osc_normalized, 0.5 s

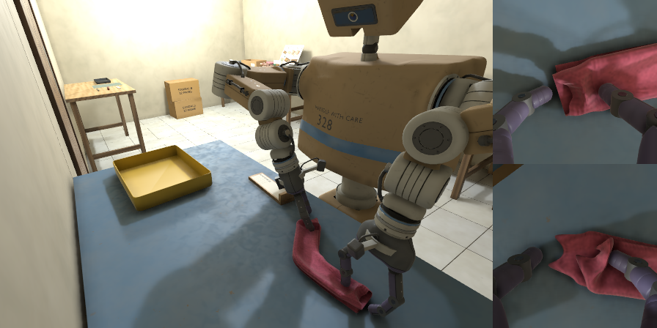R 276 63 19, -25 29 -92, 64 77 7, 63, tips 0 -40 146, 0 40 146. L 360 280 19, 20 -10 -97, -5 -99 10, 44, tips 0 31 146, 0 -30 146. Base. Camera 695 469 450, -46 -78 -43, -85 53 -5

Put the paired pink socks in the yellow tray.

[0.031, 0.039, 0.022, 0.000, 0.000, 0.000, 0.25, 0.000, 0.055, -0.001, 0.000, -0.060, -0.001, -0.001, -0.031, 0.016, 0.006, -0.001, -0.013, 0.54, 0.000, -0.064, -0.001, 0.000, 0.055, -0.004, 0.000, 0.000, 0.000]
